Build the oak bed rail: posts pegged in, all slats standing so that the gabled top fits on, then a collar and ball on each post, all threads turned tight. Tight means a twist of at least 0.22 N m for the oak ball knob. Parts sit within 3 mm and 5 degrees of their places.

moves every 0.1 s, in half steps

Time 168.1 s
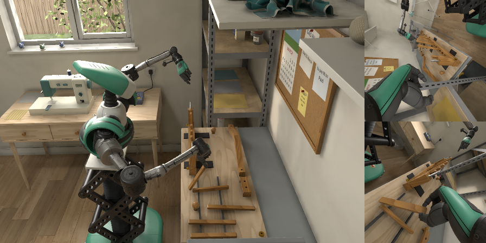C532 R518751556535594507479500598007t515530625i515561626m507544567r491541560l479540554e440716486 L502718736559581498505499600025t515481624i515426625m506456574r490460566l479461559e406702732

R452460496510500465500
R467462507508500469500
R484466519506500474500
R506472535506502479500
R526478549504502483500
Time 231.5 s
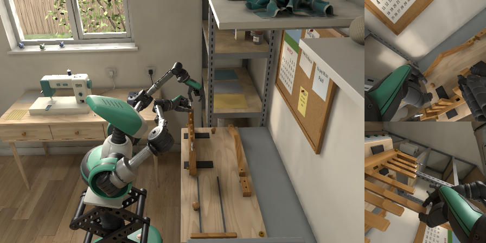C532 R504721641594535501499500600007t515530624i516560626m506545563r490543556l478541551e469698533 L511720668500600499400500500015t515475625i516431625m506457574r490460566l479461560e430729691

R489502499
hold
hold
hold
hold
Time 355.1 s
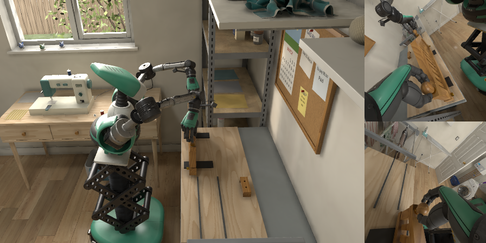C532 R505734588500600501463501407030t518525624i524571625m506570625r490543556l478542551e455672554 L504734699499600499484501599028t515476624i524434626m507433626r490457556l478458551e431709755

R493496498500424500500t499499500i500501500m500502500e470490465 L499494498502438499500t501501500i500498500
R495496497501406502500t499498500i500502500m500502499 L499494498502424499500t501501500i500498500m500498500
R496496498501396502500t499497500i500503500m500503500 L500496497500418500500t501502500i500497500m500498500
R497498497502392499500i500503500 L502496499499416498500t500505500i499494500m500494499r500501502l500501503
R499500496502390499500t499497500i500501500m500502500r500499502l500499502e465552401 L502498499500418500500m500494499r500502506
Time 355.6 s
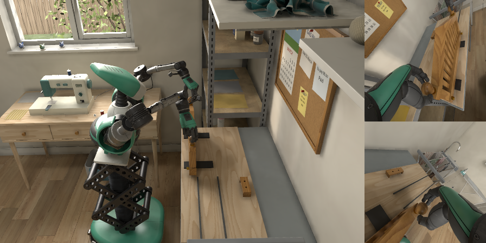C532 R503733587500600501547501412037t516522624i524575625m506574625r490543556l478542551e446674539 L504734699500600499425500567035t515480624i524429626m507429626r490457557l478459551e421714759

R499500496500390500500r500497503l500499504e470578394 L500498500500420500500t500502500i500496500m500496500r500501505l501502506
R500500494500392500500t499498500r500498506l500499503 L500500500500418500500
R500500494500392500500l501498503 L501500502500416500500t500499500r500500502l500500503
R502498496500392500500r500500503l501499503 L501498502500416500500r500500502l500500502e523466490
R502500496503396500500t500499500r500500502l501499504 L500500500498414501500r500500502
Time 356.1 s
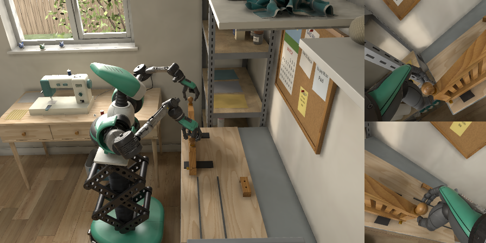C532 R503733586500600500600500493040t515520624i524575625m506575625r490541562l478539556e435695515 L504734699500600499400500497041t515482624i524425626m507425625r490459563l478460557e423711758

R502500496503400500500m501500500r500500502l500500503 L500500500500410503500r500500502
R503500497503404500500r500500502e478540477 L500500500501408502500l501500501e555438466
R503500500500408500500r500500502l500500501 L500500500501408502500
R503500503500410500500r500500502 L500498503501408502500r500501501e559436449
R503500503501408502500 L501498502501408502500l500500501
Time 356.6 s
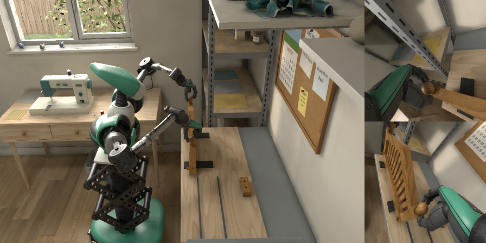C532 R504733586501600500569499572041t515519624i524575625m507575625r490540565l478539559e431705510 L504733700501600499435499424041t515481624i524425626m507425625r490459565l479461559e437696749

R503500503501404502500 L502498499501408502500r500501501e556448442
R503502503500398500500 L502502496500410503500e546446437
R504502502500394500500 L502502499500410503500e532438433
R503502500500392500500 L502500499500410500500e524440430
R501500502500396500500 L500500500500414500500e521450435
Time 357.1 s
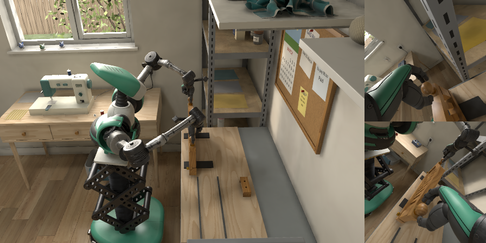C532 R505733586501600500483500599041t515519624i524575625m507575625r490540566l478539559e446703518 L504733699500600499514499401041t515481624i524425626m507425625r490460566l479461560e447681732

R502502499498406501500 L499502498500422500500e519466445
R502500499498428501500 L500502500500438500500e513478460
R502504499498450501500 L498504501500458500500
R500500500500474500500 L498500501500480500500
L497500500498494501500
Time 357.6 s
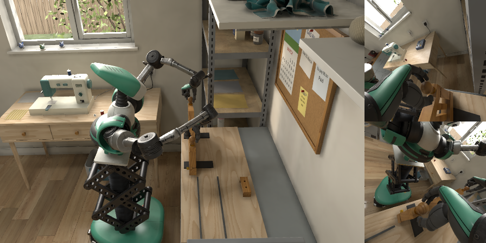C532 R505734586500600500432500573041t515519624i524575625m507575625r490540566l478539559e458702528 L504734699500600500559500419041t515481624i524425626m507425625r490460566l479461560e450676723

hold
R499500498
hold
hold
R500498500499506498500t500505500i500495500m500495500 L500500500500504500500t500495500i500506500m500505500
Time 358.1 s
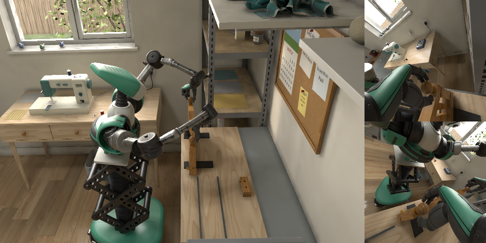C532 R505734586500600500432500573040t515519624i524575625m507574625r490540566l478539559e458702527 L504734699500600499559499419041t515481624i524425626m507425625r490460566l479461560e450676723

R499498498499512498500 L498500501500510500500
R499498498500516500500i500495500m500495500 L498498501502512499500t500495500i500506500m500506500
R499500498500520500500t500503500i500501500m500501500 L500498500500516500500t500496500i500504500m500505500e493494501
R499500498500528500500t500499500i500499500m499500500 L500498500500524500500t500499500i500502500m500501500
R499500498500540500500t500504499i499497499m500497499e471498475 L499498498500534500500t500495499i499503499m500502499r500500499l500500499
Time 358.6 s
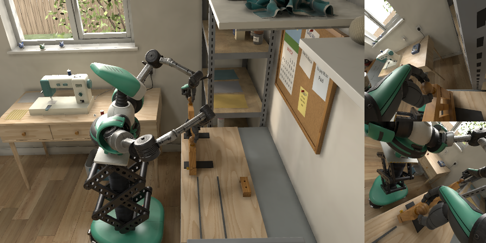C532 R505734586501600500448501586033t515523624i524571626m506572625r490540566l478539559e454703524 L504734699500600499545499410030t515477625i524432626m507431626r490460566l479461560e449675724

R497500500502550499500t500508499i499493499m500494499r500500497l501501498 L499498498500542500500t500490498i499505498m499504498r500500497l501500497
R497498500502554499500t501512498i499493499m500493498 L499498498500546500500t500488497i499507498m499505498
R496498498502556499500r500500497l501501497 L499498498500548497500r500500497
R496498498500554500500t502512497i499493498m499492498r500500497e457500471 L499498498499546498500t500488497i499508498m500506498r500500497l501500497
R497498500500540500500l500500498 L499498498500536500500e490514525
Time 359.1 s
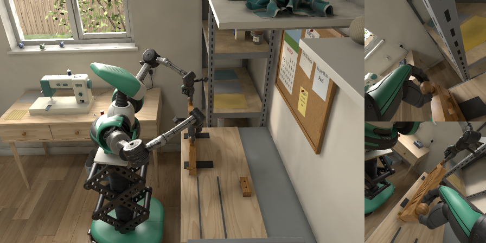C532 R504734585500600500494500600029t514525624i524569625m506570625r490541562l479540556e444704516 L504734699500600499505499400026t516474624i524433625m506432625r490460561l479461556e444676730

R498498501502526499500r500500497l500500498 L499498498500524500500r500500497
R500498500502520499500m500493498l500500498 L500498500500516500500r500499497l500500498
R499498498500520500500t503513497i499494499m500494498r500501497l500501498 L500496500500514500500
R496498498500518500500 L499498498500516500500
R497498500502520499500r500501498l500501498 L499498498499518498500t499489497r500499498l500499498
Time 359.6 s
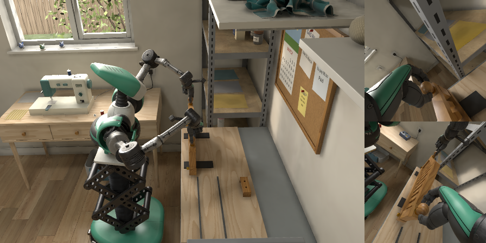C532 R504734586501600500513500599029t515525624i524569625m506569625r490541558l478541553e440704514 L504735699500600499488499401026t516474624i523433625m506432625r490459558l479461553e443679733

R497498500500534500500 L497498500499530498500e490518525
R497498500500548500500r499501498l500501498 L497498500500542500500e487534537
R497498500502554499500 L497498500500548500500r499499499l500499499
R496498498502552499500 L499498498500548500500e480536538
R496498498500550500500 L499496498502548499500e481542540
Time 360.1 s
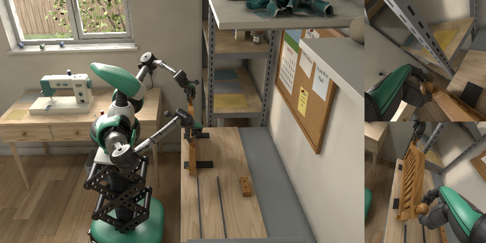C532 R504734586501600501554499584029t515525624i524569625m506569625r490542556l478542551e433706510 L504735699500600499451499413026t515474624i523433625m506433625r490458556l478459551e439686742

R497498500501550502500 L499498498499548498500
R497498500501550502500 L499498498499548498500e476546536
R497498500500548500500 L497496500499548498500
R498498501500548500500 L498498501500548500500
R498498501500548500500e497484503 L500498500500548500500
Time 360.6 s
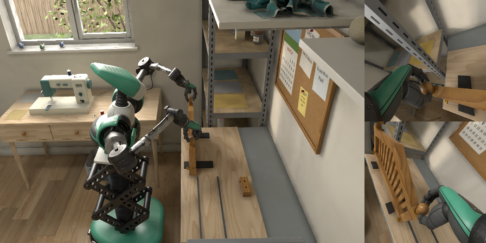C532 R504734586500600501585499553029t515525624i524569625m506569625r490542556l478542551e430705509 L504735699500600499418500443026t515474624i523433625m506433625r490458556l478459551e432698751

R498498501500548500500 L499498498500548500500
R498498501500548500500 L497496500499548498500e474546522
R498500501500550500500 L497498500499548498500
R498498501500552500500 L500498500500548500500
R498498501500554500500e518464521 L500496500500546500500
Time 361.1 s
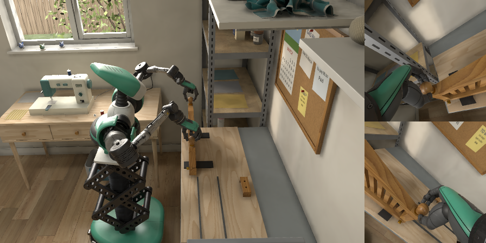C532 R503734586500600502600500509029t515525624i524569625m506569625r490542556l478542551e432700512 L504735699500600499401500484026t515474624i523433625m506433625r490458556l478459551e425708757

R498500501500554500500 L500496500500546500500
R497500503498556501500 L497498500499544498500
R498500504498556501500e527452538 L497498500499544498500
R500500503500556500500 L498496501500544500500
R500500503500558500500 L500496500500544500500
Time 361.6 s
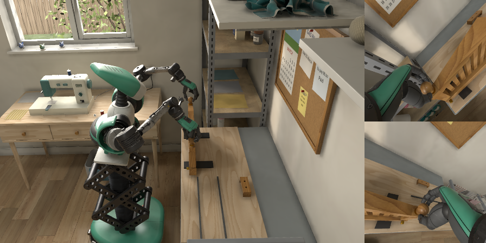C532 R503734587500600501591500459029t515525624i524569625m506569625r490542556l478542551e438688520 L504735699500600499403500525026t515474624i523433625m506433625r490458556l478459551e421714759

R500500503500558500500 L499498498500542500500
R500500503498558501500 L499498498500542500500
R500500503498558501500e529464552 L499496498500542500500
R500500506500556500500 L500496500499542498500
R501500504500556500500 L500498500499542498500
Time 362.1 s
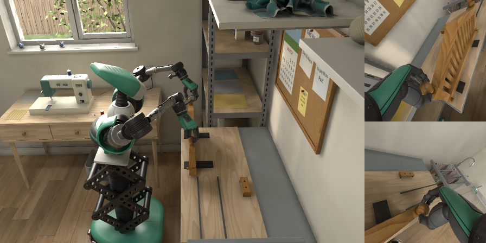C532 R504734587500600501558500419029t513526624i524569625m506570626r490542556l478542551e446680533 L504735699500600499420501560026t515475624i523434625m506433625r490458556l478459551e420715759

R500500503500558500500t504511498m500492497r500501500 L499496498500542500500
R501500504500558500500 L499496498500542500500
R501500504500558500500e523486546 L499498498500542500500
R501500504501556502500 L497496500500542500500
R503500503501554502500e512480548 L497496500500542500500
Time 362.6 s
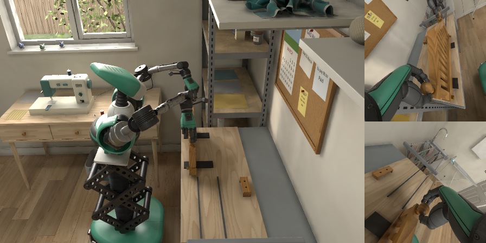C532 R504734587500600501509501400029t513527624i524570626m506571626r490543556l478542551e453677544 L504735699500600499449501586026t515475624i523434625m506433625r490458556l478459551e424713758

R503500503501542502500 L499496498499532498500
R501498504500528500500 L500498500500522500500
R500500503500520500500 L497496500500516500500e509488495
R500500503503520500500t505509498i499491498m500489497e503496513 L497496500500516500500
R498498504503520500500 L498496501500516500500
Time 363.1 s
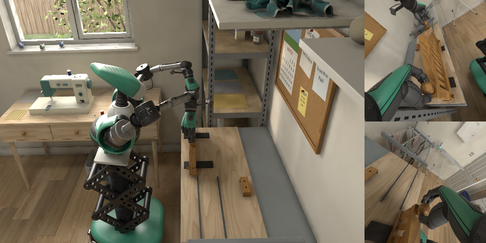C532 R505734587500600501484501401028t515527624i524569626m506572626r490543556l478542551e455674550 L504735699500600499467501594026t515475624i523434625m506433625r490458556l478459551e427711757

R498498504501518502500 L500498500500516500500
R498500501500494500500 L498500501500496500500
hold
hold
Rt499509498i498494499
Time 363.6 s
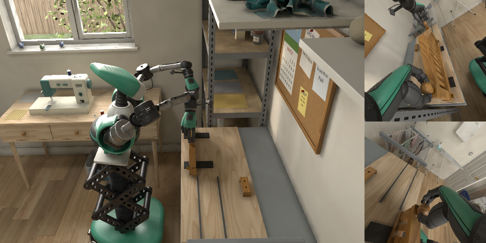C532 R505734587501600500485500401027t518527624i524568625m506571626r490543556l478542551e455674550 L503735699500600499466501594026t514475624i523434625m506433625r490458556l478459551e427711757

L500498500
Rt499506499i499496499m500494498 L500496500500498500500t500492498i500503499m500503499r500499500
R498498507504496502500t500501500i500499500m500499500 L500494503500492500500t500499500i500501500m500501500r500499500
R499496508504490502500t501499500i501501500m500501500 L498494504500486500500t500501500i500499500m500499500r500501500
R498498507503484500500t500498500i500501500m500501500 L500494503499478498500t500501500i500499500m500499500r500501500
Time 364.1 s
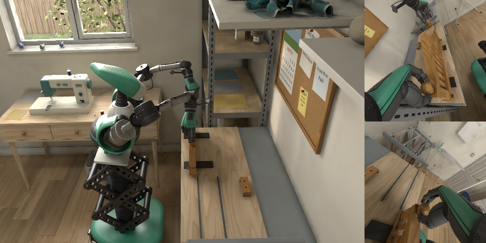C532 R505734587500600501489501401031t518526624i525571626m506574626r490543556l478542551e454674550 L504734699500600499460501591030t513477624i524433625m506431625r490458556l478459551e426712757

R497498505503474500500t500497500i500501499m500501499 L500494500499466498500t500502500i500498500m500498500
R495498504501462502500t500497500i500501499m500501499 L500496500500448500500t501502500i500498500m500498500
R496498501501450502500t499495500i499503499m500502499r500499502l500499502 L500496500501430502500t501504500i499494500m500495500r500501502l500501501
R496498501503440500500t498495500r500497504 L502496499500418500500i499493500r500501504l500501503
R496498501502436499500i498501500r500498506l501498505e471506457 L502498499500412500500t501502500i500496500l501502506
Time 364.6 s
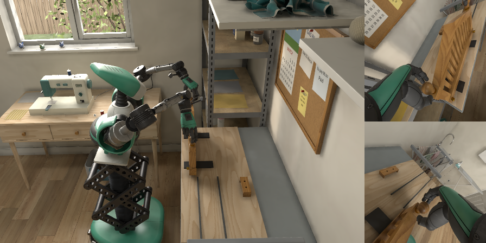C532 R504734588500600502531502405041t517520624i524576625m506577625r490541559l478541553e451675543 L504734699500600499415501553040t514481624i523425625m506426625r490459559l478460553e421715759

R496498498502436499500t498498500m500499500r500499504l501499503 L502498499500410500500r500500506
R497498497500434500500i499499500l501498504 L501498502500408500500e513478494
R497498497500434500500i500498500r500500502l501498503 L501498502500406500500r500500504l500500503
R497500497502436499500r500500502e476542439 L500500500498402501500e538448480
R497502497502436499500r500500502l500500502 L499502498500400503500r500500502
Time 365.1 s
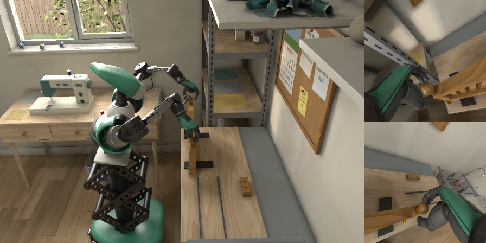C532 R503734587500600502579501439042t516519624i523576625m506576625r490540564l479538558e443681529 L504734699501600498405500470041t515482624i524425625m506426625r490460565l478461559e425708757

R499500496500436500500r500500502 L500498500501398502500
R499500496500436500500m500499500r500500502 L500498503501398502500e565430450
R500500497500436500500 L500500503501398502500
R500498497502436499500m500499500 L499500498501398504500e563436435
R502498496502436499500 L499502496501398504500e555436429
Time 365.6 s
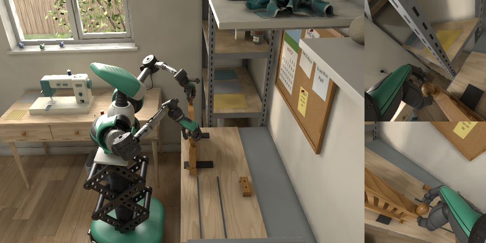C532 R503733587500600502600500494041t516519624i523575625m506575625r490540566l479539559e435694516 L504733699501600498468499405041t515482624i524425625m506426625r490460566l478461559e442692744

R502500496500438500500 L500502497500396503500e541432425
R500500497500442500500 L500502497501400502500e530436424
R500498497502446499500 L500500500501406502500e523446428
R499500498502454499500 L498502501500418500500e517464443
R500500500500466500500 L500502500500438500500e513480463
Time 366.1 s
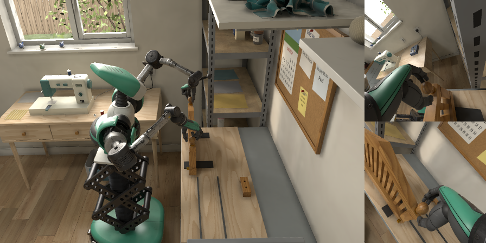C532 R503733586501600502591499542041t516519624i523575625m506575625r490540566l479539559e430703510 L504734699501600499549499413041t515482624i524425625m506426625r490460566l478461559e449677725

R498500501500480500500 L498502501500460500500
L500502503498482501500
R498498501500498500500
hold
hold
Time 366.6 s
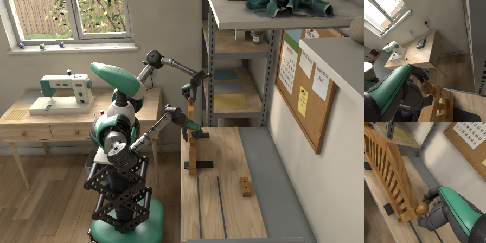C532 R503733586500600501588499547041t516519624i523575625m506575625r490540566l479539559e430704510 L504734699500600499560499420041t515482624i524425625m506426625r490460566l478461559e451676723

L500500500500504500500t500496500i500504500m500505500
L498500501502510499500i500505500
L498498501502514499500t500496500i500505500m500505500e492494499
L499498498500518500500t500497500i500505500m500504500
L499498498500528500500t500497500
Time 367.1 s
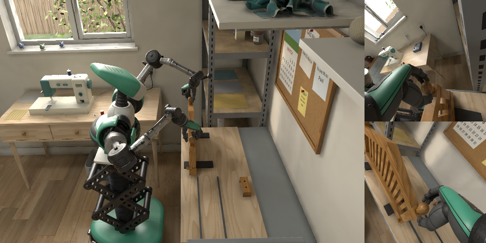C532 R503734586500600502588499547041t516519624i523575625m506575625r490540566l479539559e430704510 L504734699500600499549499413031t515477624i524432626m506431626r490460566l478461559e449676723

L500498500500540500500t500496500m500501500
L500498500500548500500t500497500m500502499
L499498498500554500500t500493499i499504499m500504498r500500498l501500499
L499498498500556500500t500489497i499506498m500507497r500500497l501500497
R499500498 L499500498500556500500t500489497e480518538
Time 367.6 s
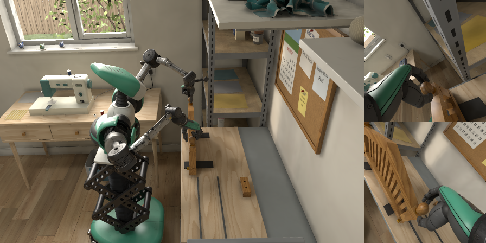C532 R503733586500600502588499547041t516519624i523575625m506575625r490540566l479539559e430704510 L504734699500600499505499400027t516475624i523433625m506433625r490460564l479461557e445677729

L499498498499556498500t500488497i499507498m500508498r500500497l501500497
L499498498499556498500t499490498i499506499m500507498r500500497e478532545
L499498498500556500500t499492499i500505500m500505499l501499498e479538547
L499498498500556500500r500500497l500500498e481546548
L499498498499556498500i500504499l500500498
